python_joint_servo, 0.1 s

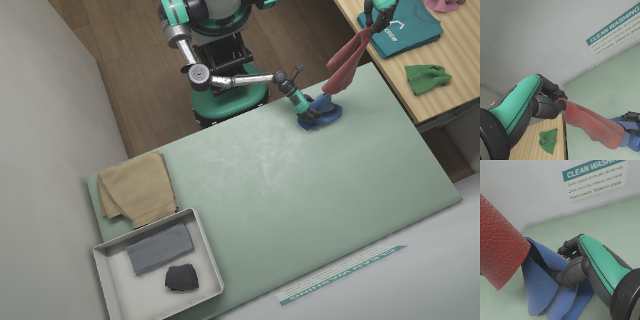R joints 95 3 -90 78 13 -50 137, 659 219 75, 35 75 -56, 93 -32 16, 27, tips 12 24 124, 22 66 125, 4 66 125, -13 66 121, -27 68 110. L joints 136 44 -63 69 65 -97 26, 615 320 464, 26 2 -97, -95 -15 -26, 0, tips 16 -44 123, 25 -58 127, 4 -54 125, -13 -48 121, -28 -50 110. Torso joints 135. Base. Camera 1059 -291 1206, -27 9 -96, 38 92 -2
right.servo_j([1.651, 0.061, -1.576, 1.353, 0.229, -0.878, 2.398])
right.gripper.move(0.027)
right.move_thumb(0.012, 0.024, 0.124)
right.move_index(0.022, 0.066, 0.125)
right.move_middle(0.004, 0.066, 0.125)
right.move_ring(-0.013, 0.066, 0.121)
right.move_little(-0.027, 0.068, 0.110)
left.servo_j([2.371, 0.760, -1.093, 1.199, 1.134, -1.695, 0.458])
left.gripper.move(0.000)
left.move_thumb(0.016, -0.044, 0.123)
left.move_index(0.025, -0.058, 0.127)
left.move_middle(0.004, -0.054, 0.125)
left.move_ring(-0.013, -0.048, 0.121)
left.move_little(-0.028, -0.050, 0.110)
torso.move(0.135)
base.move(0.000, 0.000, 0.000)

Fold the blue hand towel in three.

right.servo_j([1.654, 0.061, -1.573, 1.353, 0.231, -0.878, 2.395])
right.gripper.move(0.036)
right.move_thumb(0.015, 0.019, 0.124)
right.move_index(0.021, 0.073, 0.125)
right.move_middle(0.004, 0.074, 0.125)
right.move_ring(-0.013, 0.075, 0.121)
right.move_little(-0.027, 0.077, 0.110)
left.servo_j([2.341, 0.790, -1.061, 1.243, 1.171, -1.643, 0.393])
left.move_thumb(0.019, -0.074, 0.106)
left.move_index(0.020, -0.035, 0.117)
left.move_middle(0.004, -0.044, 0.121)
left.move_ring(-0.013, -0.049, 0.121)
left.move_little(-0.028, -0.051, 0.110)
